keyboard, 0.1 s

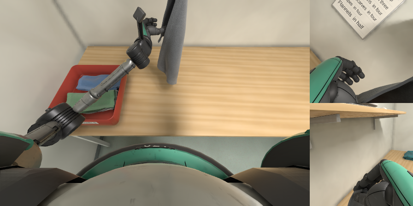R 92 37 484, 1 67 74, 93 -28 24, 0, tips 14 39 125, 22 52 126, 3 52 126, -12 47 122, -27 49 110. L 20 221 509, 74 8 67, 67 1 -74, 50, tips 15 -14 124, 21 -79 125, 4 -79 126, -13 -80 121, -28 -82 109. Base. Head 0 57. Camera 1354, 0 87 49, 100 0 0

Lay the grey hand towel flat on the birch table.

L> a2 f4 s1
